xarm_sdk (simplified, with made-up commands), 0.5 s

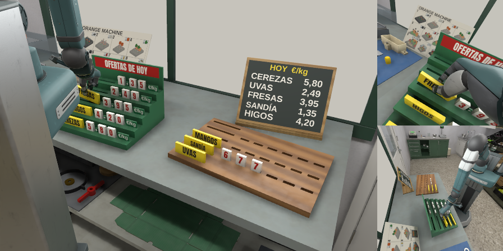R 590 47 122, 20 33 -93, 92 -40 5, 0, tips 16 38 124, 16 58 126, 7 44 66. Base. Camera -441 -326 567, 87 -1 -49, 0 -100 2
arm.set_servo_cartesian([589.9, 46.9, 121.8, 176.6, -22.1, 67.9])
arm.set_gripper_position(0)
arm.move_thumb(15.6, 37.7, 124.3)
arm.move_index(15.8, 57.5, 125.5)
arm.move_middle(6.8, 43.7, 66.3)
base.move(0.0, 0.0, 0.0)

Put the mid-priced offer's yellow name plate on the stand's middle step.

arm.set_servo_cartesian([592.1, 46.5, 107.9, 175.9, -22.4, 68.2])
arm.move_thumb(16.7, 43.7, 122.4)
arm.move_index(16.8, 50.9, 123.5)
arm.move_middle(6.7, 43.7, 66.1)
base.move(-0.1, 0.0, 0.0)
